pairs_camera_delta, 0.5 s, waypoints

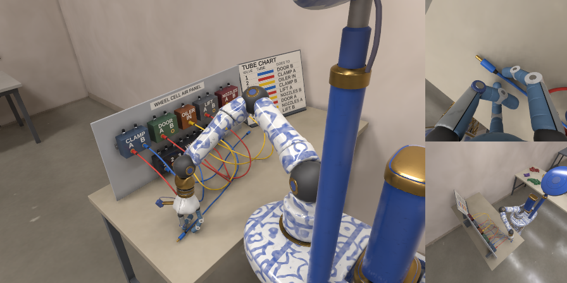R -90 314 1046, 0 93 38, 44 -34 83, 31, tips 0 28 102, 18 10 146, -17 12 147. Base. Camera 814, -9 -85 -51

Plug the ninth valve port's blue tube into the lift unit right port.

position x=+23 y=-55 z=-44 rotation rx=-8.4 ry=+0.7 rz=+5.4 grip=+1 thumb thumb_x=+0 thumb_y=+0 thumb_z=-2 index index_x=+0 index_y=+0 index_z=+0 middle middle_x=-1 middle_y=-2 middle_z=+1 | base forward=+0 left=+0 turn_left=+0.0
